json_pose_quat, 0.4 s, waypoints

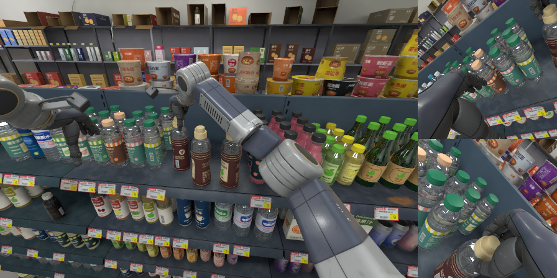R 723 15 205, 20 6 -98, 94 26 21, 38, tips 15 19 125, 21 72 126, 4 73 126, -12 70 122, -28 90 109. L 565 250 223, 21 0 -98, -98 0 -21, 96, tips 15 12 123, 21 -106 124, 4 -106 125, -13 -107 122, -28 -104 102. Camera 126 -12 458, 87 -13 -48, -15 -99 0
{"right": {"position": [0.723, 0.015, 0.205], "rotation": [0.063, 0.603, 0.791, 0.086], "gripper": 0.038, "thumb": [0.015, 0.019, 0.125], "index": [0.021, 0.072, 0.126], "middle": [0.004, 0.073, 0.126], "ring": [-0.012, 0.070, 0.122], "little": [-0.028, 0.090, 0.109]}, "left": {"position": [0.565, 0.250, 0.223], "rotation": [0.072, -0.704, 0.703, -0.075], "gripper": 0.096, "thumb": [0.015, 0.012, 0.123], "index": [0.021, -0.106, 0.124], "middle": [0.004, -0.106, 0.125], "ring": [-0.013, -0.107, 0.122], "little": [-0.028, -0.104, 0.102]}}

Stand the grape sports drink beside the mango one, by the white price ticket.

{"right": {"position": [0.723, 0.015, 0.206], "gripper": 0.021, "thumb": [0.016, 0.037, 0.120], "index": [0.021, 0.062, 0.123], "middle": [0.004, 0.067, 0.123], "ring": [-0.012, 0.067, 0.122], "little": [-0.027, 0.090, 0.109]}}
